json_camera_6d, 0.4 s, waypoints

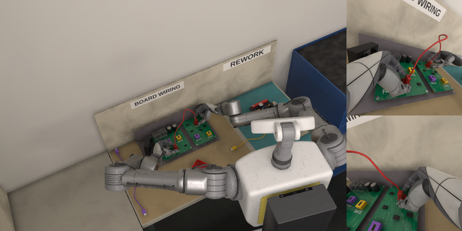R 134 24 2136, -58 70 41, -41 -69 60, 15, tips 15 29 134, 16 74 135, 7 47 77, -11 44 70. L 4 166 2033, 77 3 63, 46 66 -59, 16, tips 15 -28 134, 16 -73 135, 7 -47 79, -11 -44 71. Base. Camera 1690, -10 -65 -76
{"right": {"position": [0.134, 0.024, 2.136], "rotation": [-0.701, -0.183, -0.689, -0.408, -0.689, 0.599], "gripper": 0.015, "thumb": [0.015, 0.029, 0.134], "index": [0.016, 0.074, 0.135], "middle": [0.007, 0.047, 0.077], "ring": [-0.011, 0.044, 0.070]}, "left": {"position": [0.004, 0.166, 2.033], "rotation": [0.432, -0.752, -0.498, 0.461, 0.659, -0.594], "gripper": 0.016, "thumb": [0.015, -0.028, 0.134], "index": [0.016, -0.073, 0.135], "middle": [0.007, -0.047, 0.079], "ring": [-0.011, -0.044, 0.071]}, "base": [0.000, 0.000, 0.000]}

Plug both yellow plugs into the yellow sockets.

{"right": {"position": [0.138, 0.019, 2.132], "rotation": [-0.701, -0.183, -0.689, -0.408, -0.689, 0.598], "gripper": 0.015, "thumb": [0.015, 0.029, 0.134], "index": [0.016, 0.073, 0.135], "middle": [0.007, 0.047, 0.079], "ring": [-0.011, 0.043, 0.071]}, "left": {"position": [-0.002, 0.165, 2.029], "rotation": [0.430, -0.753, -0.499, 0.449, 0.657, -0.605], "gripper": 0.015, "thumb": [0.015, -0.028, 0.134], "index": [0.017, -0.073, 0.135], "middle": [0.007, -0.047, 0.080], "ring": [-0.011, -0.044, 0.071]}, "base": [0.000, 0.000, 0.000]}
